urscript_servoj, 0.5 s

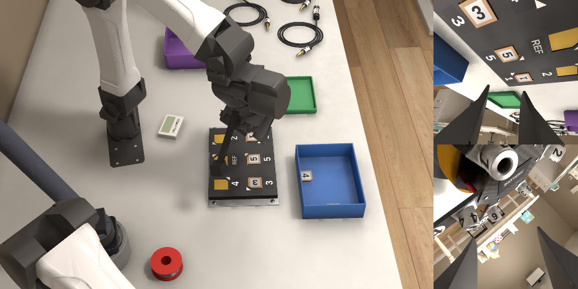R joints -53 -34 145 40 28 -23, 275 -350 123, 84 34 -42, -8 85 53, 75. L joints 41 0 118 57 124 84, 308 160 68, 42 38 -82, -69 73 -2, 40. Camera 131 -605 877, 9 68 -73, 98 -18 -4
servoj([-0.9289, -0.5911, 2.5336, 0.6988, 0.4955, -0.3955]) # right
rq_move(0) # right
servoj([0.7243, 0.0015, 2.0589, 1.0034, 2.1685, 1.4624]) # left
rq_move(120) # left

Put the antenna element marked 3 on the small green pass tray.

servoj([0.9064, -0.1635, 2.3043, 0.5274, 2.1626, 0.8459]) # left
